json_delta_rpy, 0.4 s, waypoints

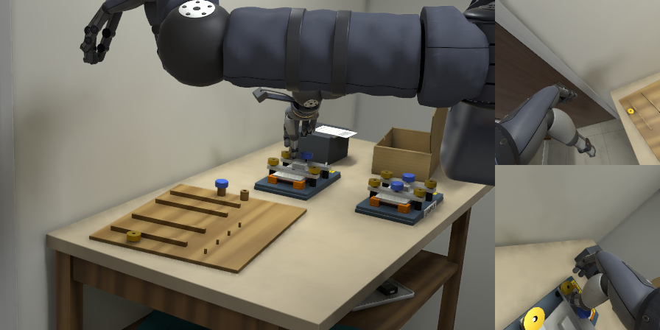R 511 -666 66, 7 -20 -98, 31 -93 21, 37, tips 10 21 124, 24 73 125, 6 73 125, -10 41 66, -22 39 60. L 611 -3 358, 0 0 -100, -100 0 0, 96, tips 15 12 123, 21 -106 124, 4 -106 125, -13 -107 122, -28 -104 102. Base. Camera 72 1142 578, 28 -92 -29, -95 -31 6

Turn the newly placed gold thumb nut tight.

{"right": {"position": {"x": 14.1, "y": 14.7, "z": -2.8}, "rotation": {"roll": 5.9, "pitch": 1.8, "yaw": 0.5}, "grip": 0.40, "thumb": {"thumb_x": 7.1, "thumb_y": -0.5, "thumb_z": 0.4}, "index": {"index_x": 0.0, "index_y": -0.1, "index_z": 0.0}, "middle": {"middle_x": 0.0, "middle_y": 0.2, "middle_z": 0.0}, "ring": {"ring_x": 0.0, "ring_y": 0.2, "ring_z": -0.8}, "little": {"little_x": 0.3, "little_y": 0.0, "little_z": 0.1}}, "left": {"position": {"x": 0.4, "y": -0.2, "z": -0.2}}}
